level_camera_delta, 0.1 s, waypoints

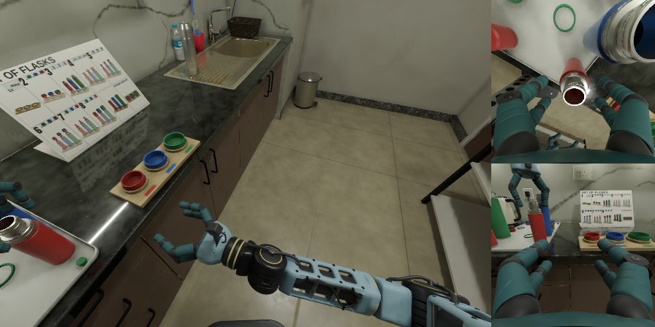R -159 429 204, -91 0 41, 41 0 91, 69, tips 19 -42 131, 19 43 132, -19 42 131, -19 -43 132. L -449 351 166, 0 100 0, -21 0 98, 69, tips 19 42 131, 19 -43 131, -19 -43 131, -19 43 131. Base. Camera 1367, 0 74 68, 100 0 0

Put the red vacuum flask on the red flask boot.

R500500500500500500499t500500500i500500500m500501500r500500500 L500539500501498500489t500494500i500505500m500504500r500495500 B500500500
